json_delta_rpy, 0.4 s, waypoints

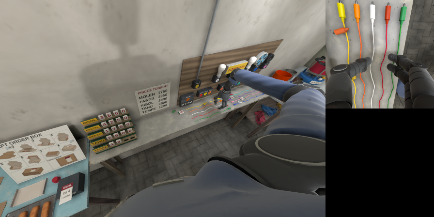R 640 -841 54, 0 1 -100, -100 -2 0, 42, tips 0 -33 176, 15 31 178, -15 31 178. Base. Head -21 49. Camera 129 -38 883, 61 -23 -76, -36 -93 0

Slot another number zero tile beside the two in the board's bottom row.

{"arm": {"position": {"x": -0.3, "y": -0.2, "z": 0.2}, "rotation": {"roll": 0.1, "pitch": 0.0, "yaw": -0.2}, "thumb": {"thumb_x": 0.0, "thumb_y": -0.1, "thumb_z": 0.0}, "index": {"index_x": 0.0, "index_y": -0.1, "index_z": 0.0}, "middle": {"middle_x": 0.0, "middle_y": 0.0, "middle_z": -0.1}}, "base": {"forward": 1.9, "left": -56.9, "turn_left": 0.1}}
